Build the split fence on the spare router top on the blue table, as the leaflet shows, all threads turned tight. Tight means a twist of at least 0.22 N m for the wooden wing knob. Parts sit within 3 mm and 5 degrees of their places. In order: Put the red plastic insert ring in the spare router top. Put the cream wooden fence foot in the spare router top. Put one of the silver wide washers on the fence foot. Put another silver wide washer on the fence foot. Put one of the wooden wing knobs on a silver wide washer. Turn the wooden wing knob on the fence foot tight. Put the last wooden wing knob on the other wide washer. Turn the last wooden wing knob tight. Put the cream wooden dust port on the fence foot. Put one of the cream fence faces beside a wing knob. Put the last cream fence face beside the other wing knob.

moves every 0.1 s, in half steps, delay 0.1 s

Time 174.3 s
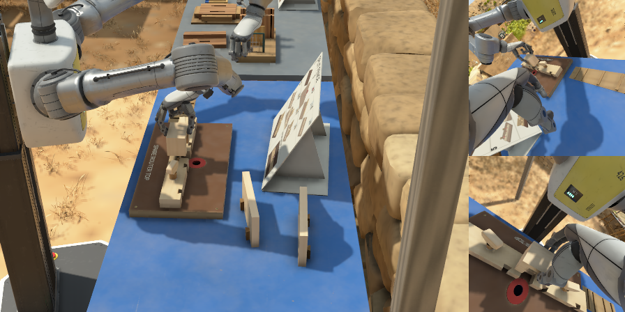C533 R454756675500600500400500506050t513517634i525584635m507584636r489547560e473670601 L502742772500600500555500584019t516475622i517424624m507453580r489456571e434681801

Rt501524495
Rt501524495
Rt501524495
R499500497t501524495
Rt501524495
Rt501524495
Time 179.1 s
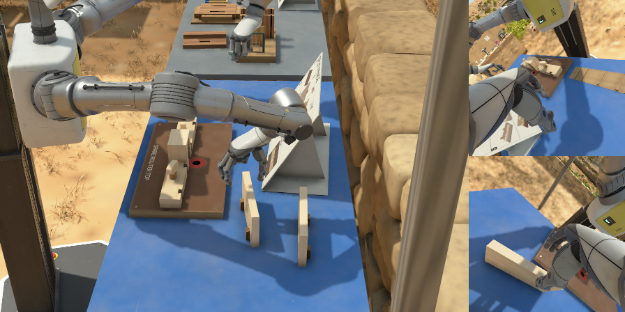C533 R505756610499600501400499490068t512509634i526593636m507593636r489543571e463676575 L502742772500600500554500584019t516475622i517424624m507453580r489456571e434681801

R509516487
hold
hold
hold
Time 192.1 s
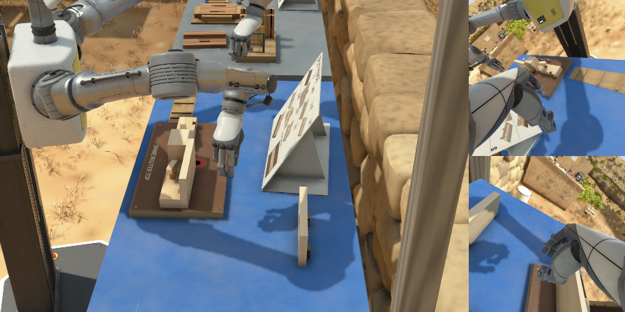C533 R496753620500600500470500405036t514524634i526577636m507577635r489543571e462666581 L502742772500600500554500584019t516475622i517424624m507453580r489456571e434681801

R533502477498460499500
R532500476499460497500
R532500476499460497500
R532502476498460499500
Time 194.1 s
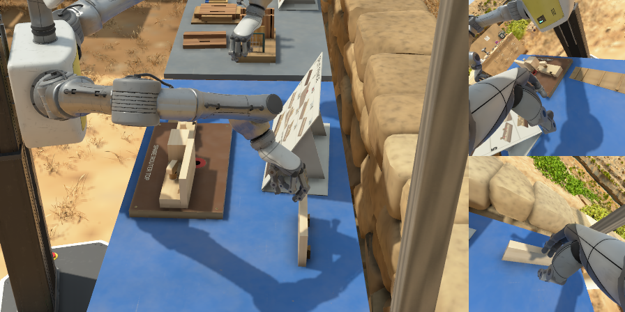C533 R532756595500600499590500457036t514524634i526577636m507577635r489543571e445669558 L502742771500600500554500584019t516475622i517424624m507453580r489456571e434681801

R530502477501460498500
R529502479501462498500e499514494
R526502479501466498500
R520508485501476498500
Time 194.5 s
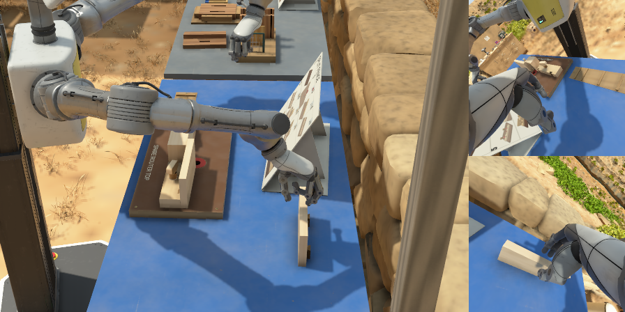C533 R538757590499600499599501483036t514524634i526577636m507577635r489543571e443672555 L502742771500600500554500584019t516475622i517424624m507453580r489456571e434681801

R510516490501488498500
R502512497
R499502502501498498500
hold
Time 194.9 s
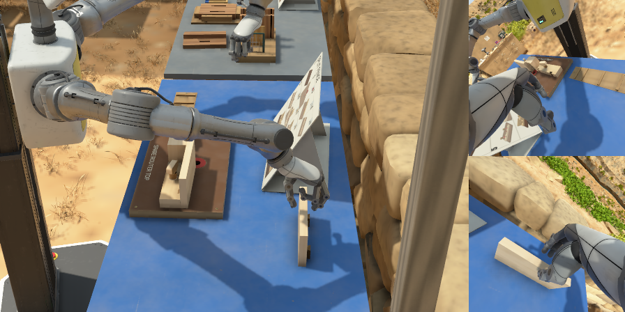C533 R541759588500600500600500492036t514524634i526577636m507577635r489543571e443675554 L502742771500600500554500584019t516475622i517424624m507453580r489456571e434681801

hold
hold
hold
R498514503
R498528503
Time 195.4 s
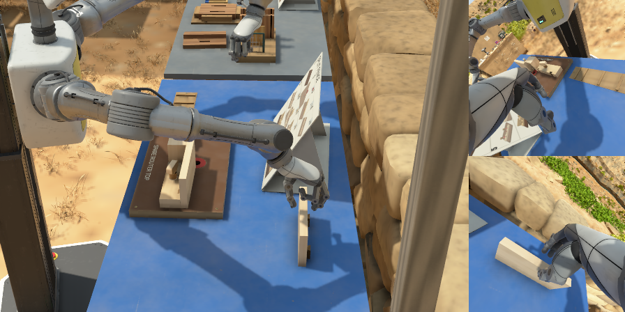C533 R541759588500600500600500492036t514524634i526577636m507577635r489543571e443675554 L502742771500600500554500584019t516475622i517424624m507453580r489456571e434681801

R498532503
R498528503
R496516502
hold
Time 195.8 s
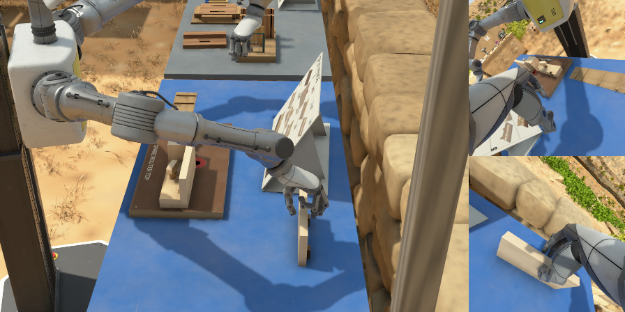C533 R541766589500600500600500492036t514524634i526577636m507577635r489543571e445677555 L502742771500600500554500584019t516475622i517424624m507453580r489456571e434681801

hold
hold
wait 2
Rt500503500i500495500m500497500
Rt501504500i500494500m500495500
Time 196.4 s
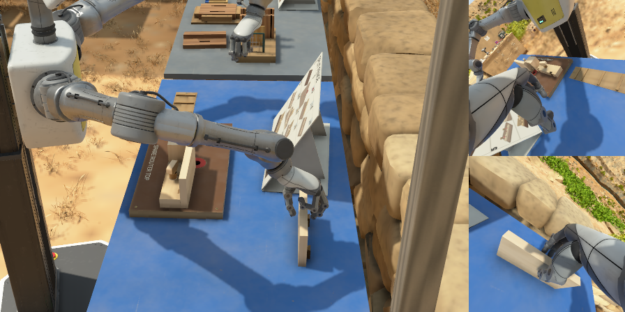C533 R541766589500600500600500492036t514525634i526577636m507577635r489543571e445677555 L502742771500600500554500584019t516475622i517424624m507453580r489456571e434681801

Ri500493499m500495500
Rt501503500i500493499m500495500
Rt500503501i500494500m500495500
Rt500503500m500495500
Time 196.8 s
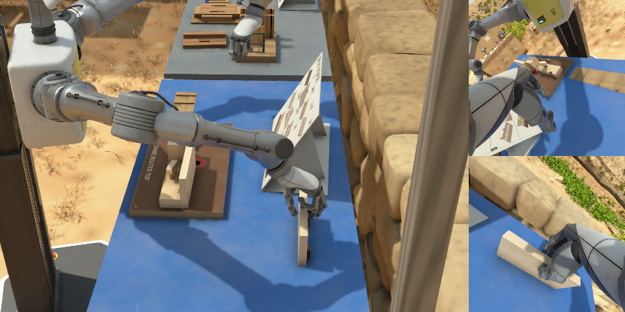C533 R541766589500600500600500492024t515529634i526568635m507570635r489543571e445677555 L502742771500600500554500584019t516475622i517424624m507453580r489456571e434681801

Rt501504500i499502500m500495500
Rt501505500m500495500
Rm500495500
Rt500503499i500497500m500498499
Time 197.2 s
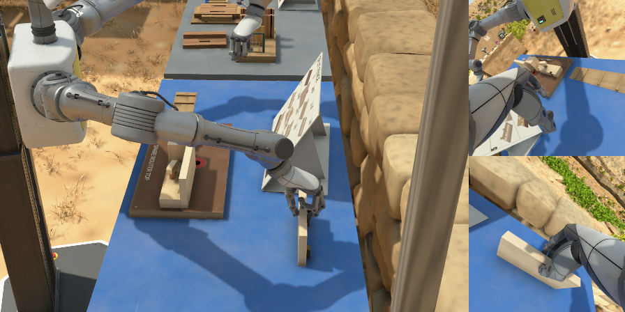C533 R541766589500600500600500492019t516532634i525569635m507566636r489543571e445677555 L502742771500600500554500584019t516475622i517424624m507453580r489456571e434681801

Rt501511496i499492498m500494496r500500498
Rt502520493i499489497m499490495r500500497
Rt502522493i499490497m499489495r500500497
Rt502521493m499489495r500500497
Rt502521493r500500497
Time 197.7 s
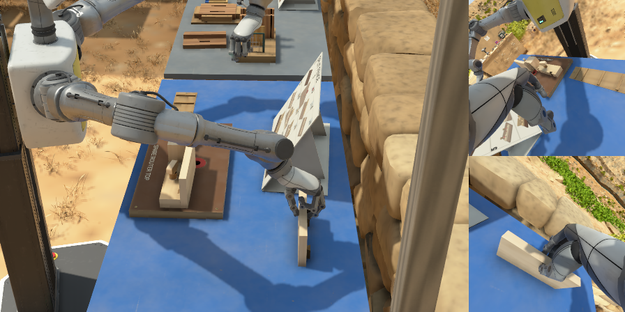C533 R541766589500600500600500492015t516534634i525565635m507565635r489543569e445677555 L502742771500600500554500584019t516475622i517424624m507453580r489456571e434681801

Rt502520493i498490497m500488495r500500497
Rt501520493r500500497
Rt501520493r500501497
Rt501521493r500501497
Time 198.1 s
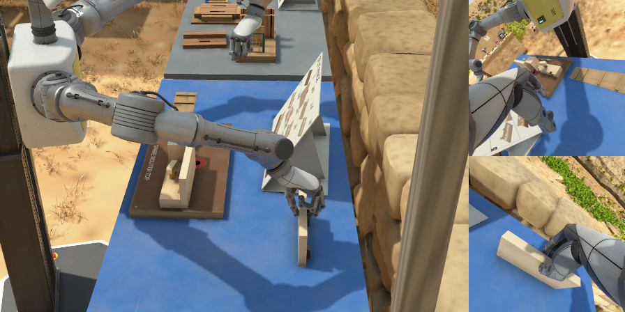C533 R541766589500600500600500492014t516534634i525565635m507565635r489544565e445677555 L502742771500600500554500584019t516475622i517424624m507453580r489456571e434681801

R498496503t501521493r500501497
Rt501521493r500501498
Rt501521493
Rt501521493r500502499
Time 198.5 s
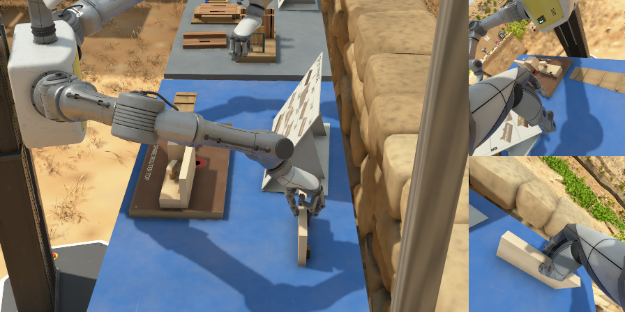C533 R541766589500600500600500492014t516534634i525565635m508565635r489545561e445677555 L502742771500600500554500584019t516475622i517424624m507453580r489456571e434681801

Rt501521493
R496492502t501521493
R496474502t501521493
R497456505500502500500t501521493
R490454515500516500500t501521493
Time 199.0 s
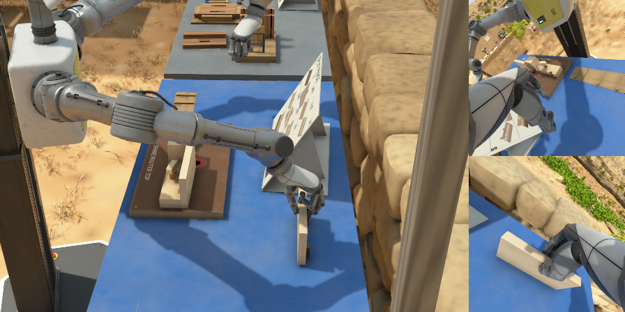C533 R541764589500600500600500492015t516534634i525565635m508565635r489547560e445677555 L502742771500600500554500584019t516475622i517424624m507453580r489456571e434681801

R483464525500528500500t501521493
R482476533500536500500t501521493e521470529
R480486535498540499500t501521493e529476535
R480490535498540499500t501521493e533482537
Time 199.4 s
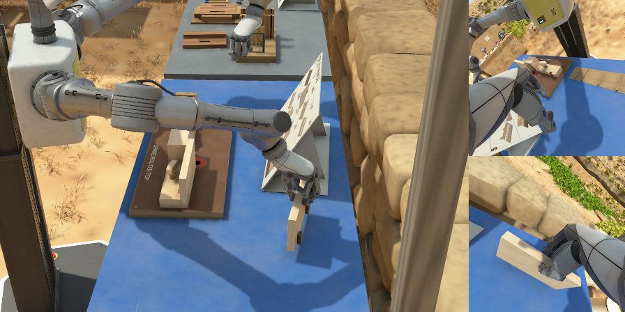C533 R538758594500600501596500472014t516534634i525565635m508565635r489547560e445672557 L502742771500600500554500584019t516475622i517424624m507453580r489456571e434681801

R479492534499540502500t501521493
R479492534499540502500t501521493
R479492534497540501500t501521493
R480492535497540501500t501521493
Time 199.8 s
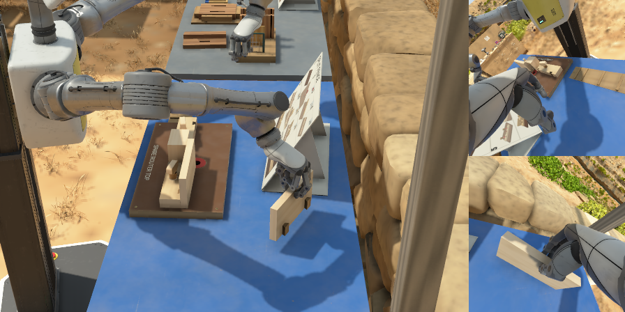C533 R534757600501600501584500445014t516534634i525565635m508565635r489547560e450668563 L502742771500600500555500584019t516475622i517424624m507453580r489456571e434681801

R479492537499542502500t501521493
R478492536500542500500t501521493
R479492534500540500500t501521493
R479492534499540502500t501521493
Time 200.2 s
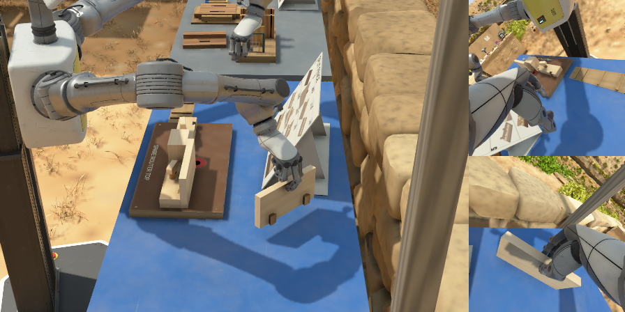C533 R530756607501600500564500423014t516534634i525565635m508565635r489547560e456666571 L502742772500600500555500584019t516475622i517424624m507453580r489456571e434681801

R479492534499540502500t501521493
R480492535499540502500t501521493
R480492535499540502500t501521493
R479494534500540500500t501521493e531502551
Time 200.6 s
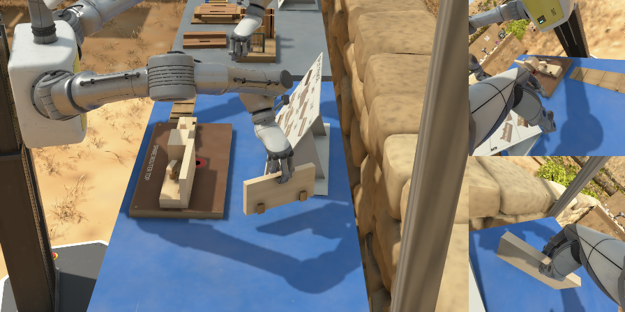C533 R526755614500600500539500408014t516534634i525565635m508565635r489547560e462666579 L502742772500600500555500584019t516475622i517424624m507453580r489456571e434681801

R479494534500540500500t501521493e529502549
R479492534500540500500t501521493i499491497
R479492534499540502500t501521493
R480492532499540502500t501521493
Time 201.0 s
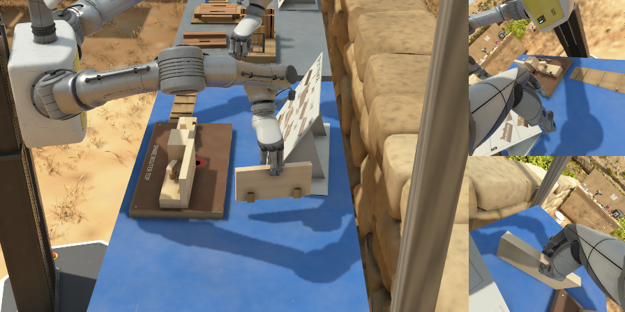C533 R522754621501600500511500401015t516534634i525565635m508565635r489547560e466666588 L502742772500600500554500584019t516475622i517424624m507453580r489456571e434681801

R480492532500540500500t501521493
R480492532500540500500t501521493
R479492534502540501500t501521493m498488495
R478492536502538501500t501521493
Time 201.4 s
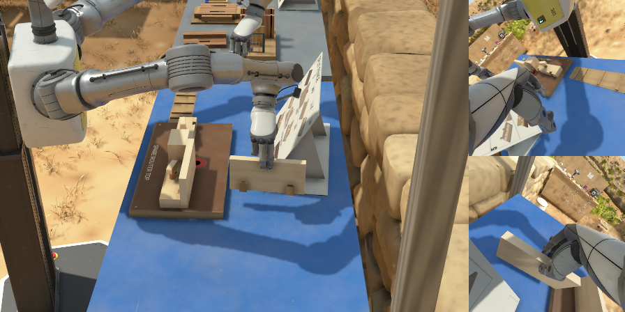C533 R518753628500600499482499402015t516534634i526565635m508565635r489547560e470668595 L502742772500600500555500584019t516475622i517424624m507453580r489456571e434681801

R478492536500538500500t501521493
R477492537500540500500t501521493m499489495
R475492539500540500500t501521493
R473492542502540501500t501521493
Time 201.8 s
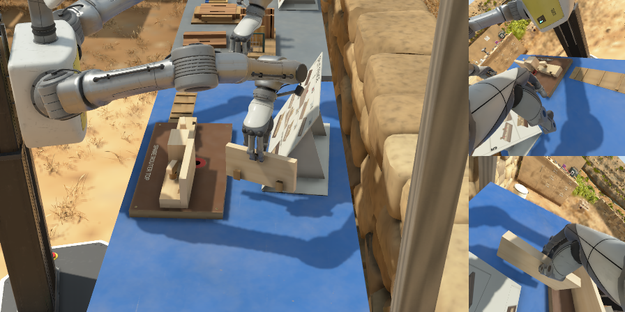C533 R514752636500600499454500411014t516534634i525565635m506565636r489547560e473670600 L502742772500600500554500584019t516475622i517424624m507453580r489456571e434681801

R471490545502540501500t501521493e513510531
R471490548500538500500t501521493
R469488552500538500500t501521493
R467488555502540501500t501521493
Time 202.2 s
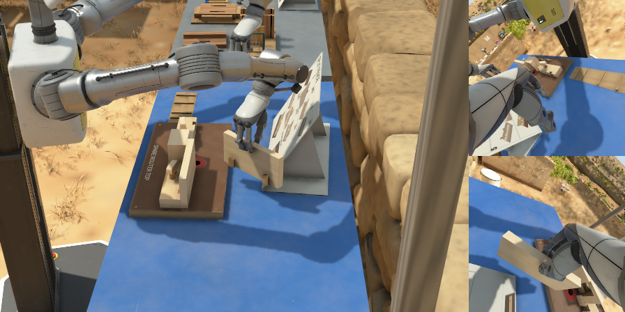C533 R508750646500600499431499428014t516534634i525565635m506565636r489547560e475672605 L502742772500600500554500584019t516475622i517424624m507453580r489456571e434681801

R464488558502540501500t501521493
R460488565502540501500t501521493
R457488572503540499500t501521493
R451486581503540499500t501521493
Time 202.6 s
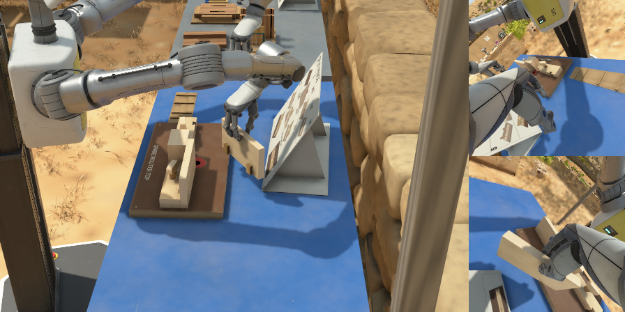C533 R501748659500600499413499451014t516534634i525565635m506565636r489547560e476673609 L502742772500600500554500584019t516475622i517424624m507453580r489456571e434681801

R446484589502538501500t501521493e507500536
R444482595502534501500t500521493e506498543
R443482599503532499500t500520493e505498545
R442482601503532499500t500520493e504498547
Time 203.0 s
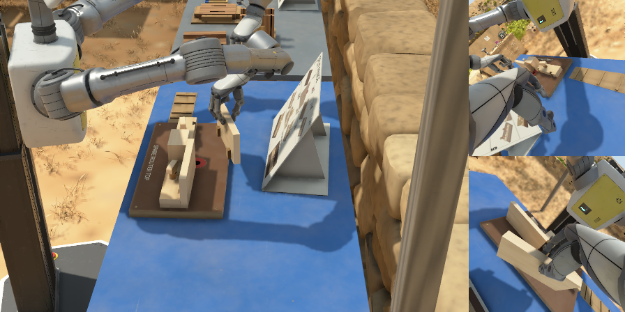C533 R490746678500600499403499476014t516534634i525565635m506565636r489547560e477673615 L502742772500600500555500584019t516475622i517424624m507453580r489456571e434681801

R440484600503532499500t500520493
R442486598503530499500t500521493
R442494594503528499500t500520493
R448520564503520499500t500520493
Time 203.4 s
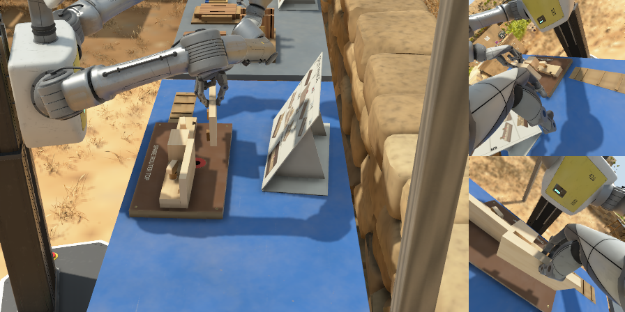C533 R478743699500600499400500498014t516534634i525565635m506565636r489547560e477671625 L502742772500600500555500584019t516475622i517424624m507453580r489456571e434681801

R454544531503510499500t500520493
R461540507t500520493m500489495
R466522500t500520493
R477506498t500520493
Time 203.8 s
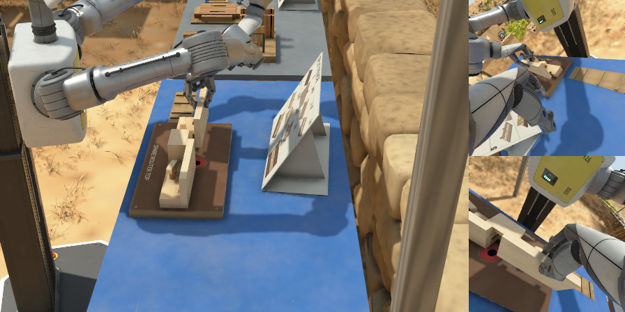C533 R469751705500600499400500505015t516534634i525565635m506565635r489547560e478674630 L502742772500600500554500584019t516475622i517424624m507453580r489456571e434681801

R488498499502500501500t500520493
Rt499520493
Rt499520493
R499498497t499520493
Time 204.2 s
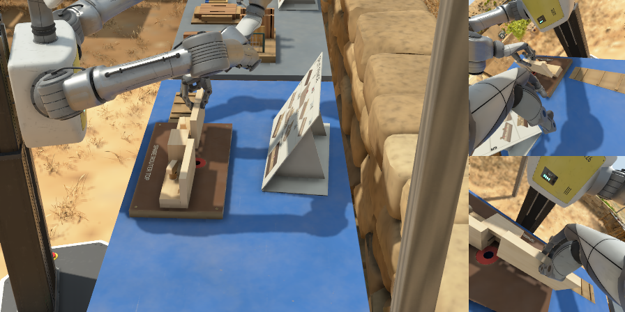C533 R467751706500600499400500505014t516534634i525565635m506565635r489547560e478675629 L502742772500600500554500584019t516475622i517424624m507453580r489456571e434681801

Rt499520493
R498498496t499520493
R497498493t499520493
Rt499520493
Rt499520493
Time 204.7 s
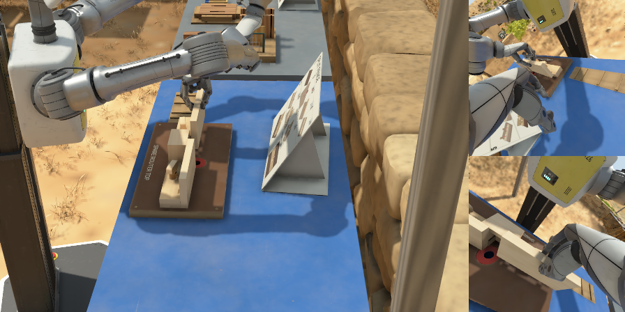C533 R467751705500600500400500505014t516534634i525565635m506565635r489547560e478675629 L502742772500600500554500584019t516475622i517424624m507453580r489456571e434681801

R499498497t499520493
Rt499520493
R497498498t499520493
R493498500500498500500t499520493
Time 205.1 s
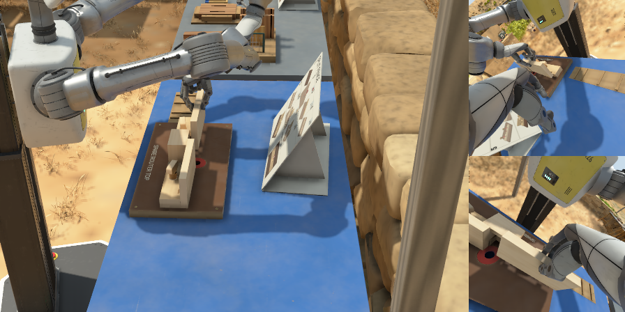C533 R467752705499600500400500505014t516534634i525565635m506565636r489547560e479675629 L502742772500600500554500584019t516475622i517424624m507453580r489456571e434681801

R490500500498498499500t499520493
R492500502498498499500t499520493
Rt499520493
R497502498t499520493
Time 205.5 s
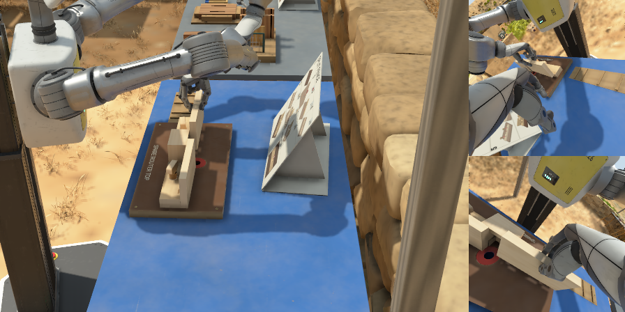C533 R466752705500600499400500504014t516534634i525565635m506565636r489547560e478675630 L502742772500600500554500584019t516475622i517424624m507453580r489456571e434681801

R498506496t499520493
R498506496t498520493
R498504499t498520493
R498502499t498520493
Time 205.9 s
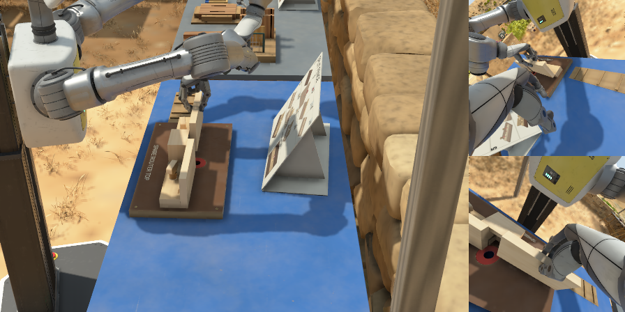C533 R466754705500600499400500504014t516534634i525565635m506565635r489547560e479676630 L502742772500600500554500584019t516475622i517424624m507453580r489456571e434681801

Rt498520493
Rt498520493
Rt498520493
R498500496t498520493e499500504
R497508498t498520493e501504506
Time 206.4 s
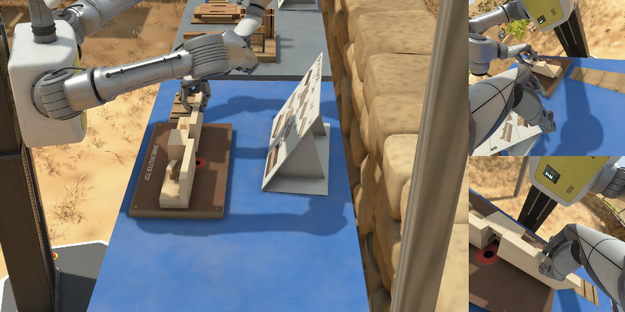C533 R466754705500600499400500504015t516534634i525565635m506565635r489547560e479676630 L502742772500600500554500584019t516475622i517424624m507453580r489456571e434681801

R497516498t498520493e503510507
R497520498t498520493
R498520499t498520493
R498516499t498520493i498490496
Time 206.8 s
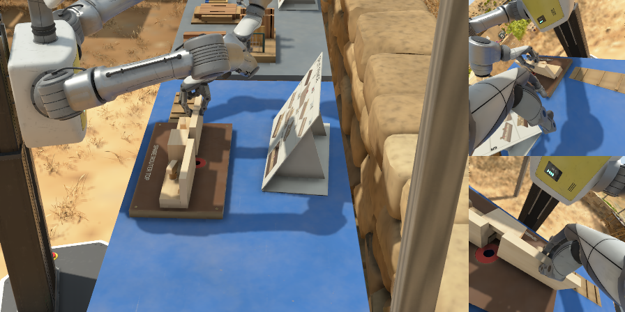C533 R466758705500600499400500504015t516534634i525565635m506565635r489547560e479677631 L502742772500600500554500584019t516475622i517424624m507453580r489456571e434681801

R498512496t498520493
Rt498520493
R498500499t498520493
R498500499t498520493
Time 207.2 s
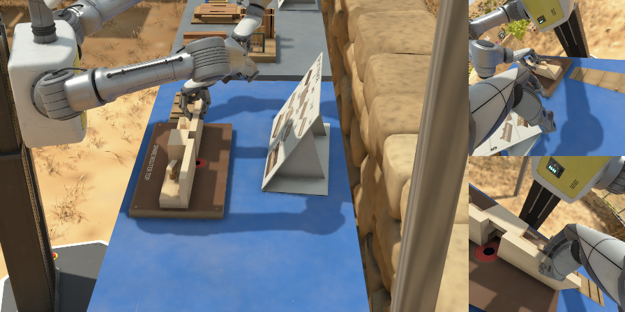C533 R466760705500600499400500504014t516534634i525565635m506565635r489547560e479679631 L502742772500600500554500584019t516475622i517424624m507453580r489456571e434681801

Rt497520493
Rt498515495i499493498m500492496
Rt499505499i500498500m500497499
Rt500499500i500501500m500501500
hold
R499496497i500501500m500501500
R499482497t500499500i500501500m500501500
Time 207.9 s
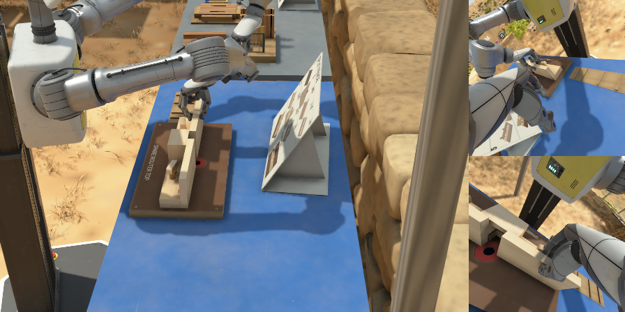C533 R466761705500600499400500504018t515532634i525566635m506566636r489547560e479679631 L502742772500600500554500584019t516475622i517424624m507453580r489456571e434681801

R498462492t500497500i500503500m500503500
R501442474t499493500i500507500m500509500r500499503
R505430455t499491500i500510500m500511500r500499506
R509424438t498490500i500512500m500512500r500499506
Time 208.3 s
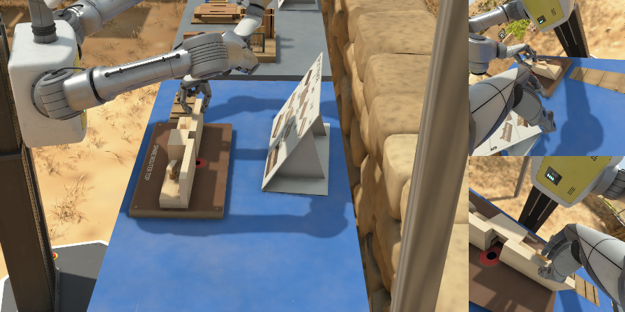C533 R467752702500600499400500504028t515528634i525571635m506572636r489546562e478675628 L502742772500600500554500584019t516475622i517424624m507453580r489456571e434681801

R509426431502500501500t498489500i500512500m500511500r500499506
R509428431t499491500i500510500m500509500r500498505
R507436437r500498504
R506450453
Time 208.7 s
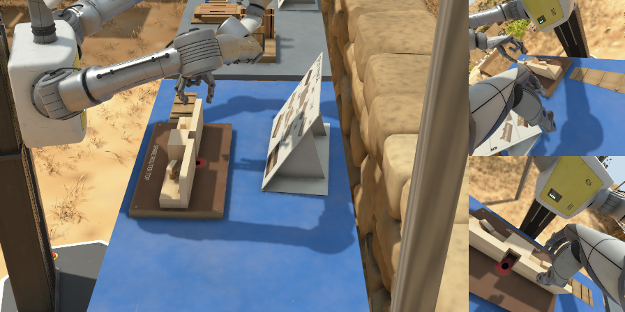C533 R469737689500600500400500504054t513516634i525586635m506586636r489544570e475666614 L502742772500600500554500584019t516475622i517424624m507453580r489456571e434681801

R504468469
R501484484
hold
hold
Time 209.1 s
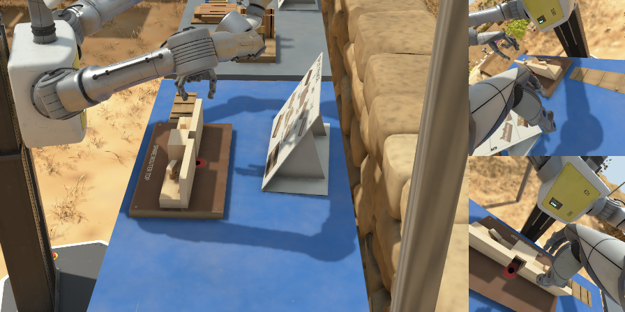C533 R470731683500600500400500504056t513514634i525587635m506587636r489543571e472663607 L502742772500600500554500584019t516475622i517424624m507453580r489456571e434681801

hold
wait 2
R497498501
hold
hold
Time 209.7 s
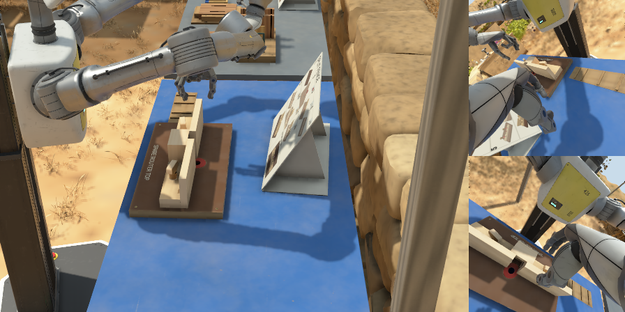C533 R470731683500600500400500504056t513514634i525587635m506587636r489543571e472663607 L502742772500600500555500584019t516475622i517424624m507453580r489456571e434681801

hold
hold
hold
hold
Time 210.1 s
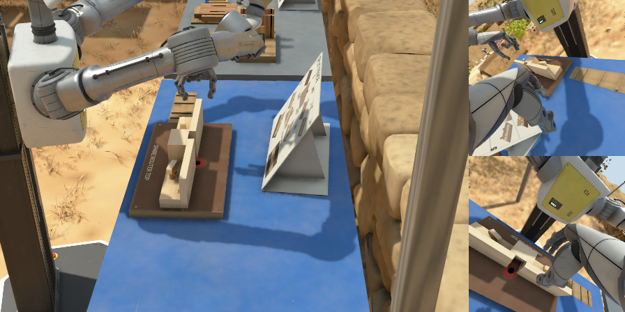C533 R470731683500600500400500504056t513514634i525587635m506587636r489543571e472663607 L502742772500600500554500584019t516475622i517424624m507453580r489456571e434681801

hold
hold
hold
hold
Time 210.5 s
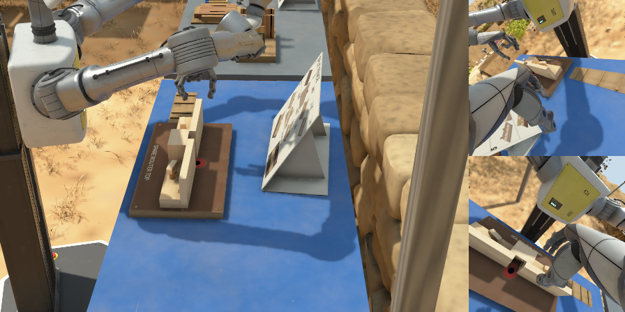C533 R470731683500600500400500504056t513514634i525587635m506587636r489543571e472663607 L502742772500600500554500584019t516475622i517424624m507453580r489456571e434681801

done
